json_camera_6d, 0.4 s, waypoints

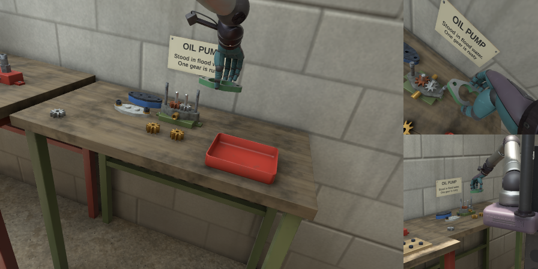R 54 -160 786, -14 87 47, 24 -43 87, 51, tips 16 15 124, 22 81 125, 5 81 125, -12 79 122, -27 77 109. Base. Camera 389, 14 -87 -47
{"arm": {"position": [0.054, -0.160, 0.786], "rotation": [-0.959, -0.239, 0.151, 0.244, -0.432, 0.868], "gripper": 0.051, "thumb": [0.016, 0.015, 0.124], "index": [0.022, 0.081, 0.125], "middle": [0.005, 0.081, 0.125], "ring": [-0.012, 0.079, 0.122], "little": [-0.027, 0.077, 0.109]}, "base": [0.000, 0.000, 0.000]}

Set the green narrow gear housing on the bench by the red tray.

{"arm": {"position": [0.085, -0.087, 0.810], "rotation": [-0.959, -0.237, 0.153, 0.246, -0.433, 0.867], "gripper": 0.037, "thumb": [0.020, 0.064, 0.106], "index": [0.020, 0.052, 0.118], "middle": [0.004, 0.065, 0.121], "ring": [-0.012, 0.072, 0.121], "little": [-0.027, 0.077, 0.109]}, "base": [0.000, 0.000, 0.000]}
